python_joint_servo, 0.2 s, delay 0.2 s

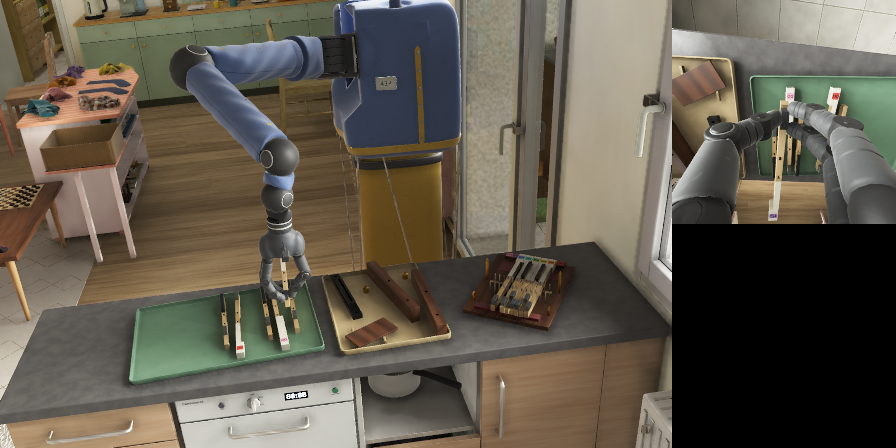R joints 107 42 -123 88 -70 12 -141, 847 -387 173, 0 -3 -100, 11 -99 3, 4, tips 0 -13 176, 15 14 177, -15 14 177. Torso joints 858. Base. Camera 2379 -224 1131, -89 -1 -45, 3 100 -8
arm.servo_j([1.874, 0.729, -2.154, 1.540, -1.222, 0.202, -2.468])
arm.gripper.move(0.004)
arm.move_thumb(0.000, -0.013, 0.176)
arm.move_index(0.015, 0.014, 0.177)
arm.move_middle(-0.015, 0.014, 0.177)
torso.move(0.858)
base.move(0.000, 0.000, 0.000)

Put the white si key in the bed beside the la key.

arm.servo_j([1.841, 0.615, -2.082, 1.611, -1.250, 0.187, -2.149])
arm.gripper.move(0.000)
arm.move_thumb(0.000, 0.014, 0.161)
arm.move_index(0.015, -0.007, 0.168)
arm.move_middle(-0.015, -0.007, 0.168)
base.move(0.000, 0.000, -0.001)
